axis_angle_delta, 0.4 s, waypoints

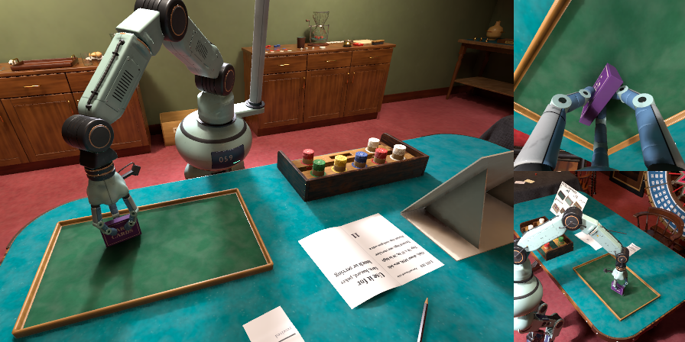R 351 -443 64, 0 0 -100, 100 7 0, 22, tips 0 -15 150, 16 13 148, -16 13 148. Base. Camera 1025 -402 558, -76 41 -51, 48 88 -2

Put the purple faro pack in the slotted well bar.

position: -0.1 4.2 3.9; rotation: 0.37 0.83 -0.41 1.4; gripper: 0.7; thumb: 0.0 2.4 -1.3; index: -0.8 -1.7 -0.7; middle: 0.8 -1.7 -0.7
base: 0.0 0.0 0.0
